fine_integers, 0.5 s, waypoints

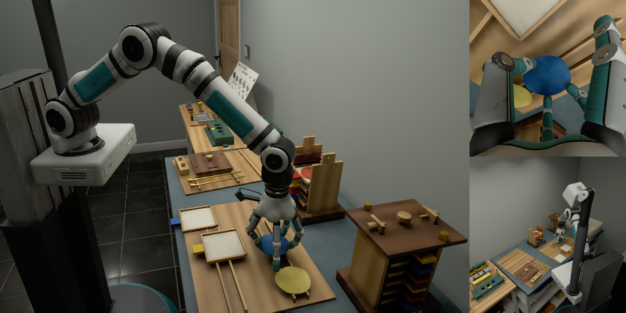R 651 -216 62, 0 0 -100, 96 29 0, 69, tips 0 -42 146, 96 -31 142, 25 35 147, -25 34 146, -95 -31 142. Base. Camera 577 -912 647, -4 90 -44, 100 4 -1
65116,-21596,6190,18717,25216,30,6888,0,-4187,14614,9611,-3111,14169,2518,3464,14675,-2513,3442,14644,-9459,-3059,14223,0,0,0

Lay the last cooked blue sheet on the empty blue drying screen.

53719,-15381,6563,18857,25174,-96,5391,0,-3701,14478,9311,-3011,14269,2237,3063,14581,-2297,3134,14550,-9325,-3031,14295,-8,19,-1
